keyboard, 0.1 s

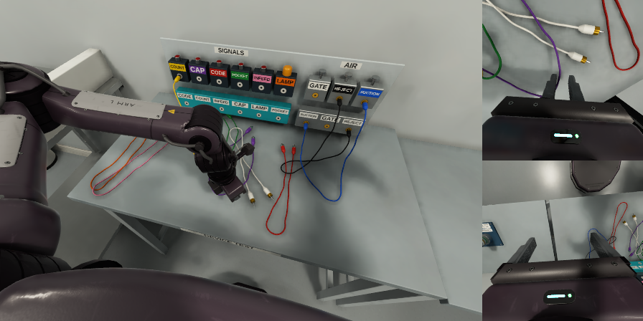R 442 200 113, 0 100 0, -97 0 24, 110. L -24 538 296, 17 98 12, 56 0 -83, 23. Base. Head 14 52. Camera 581, 0 79 61, 100 0 0

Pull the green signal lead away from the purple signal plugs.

L> a7 r15 w8
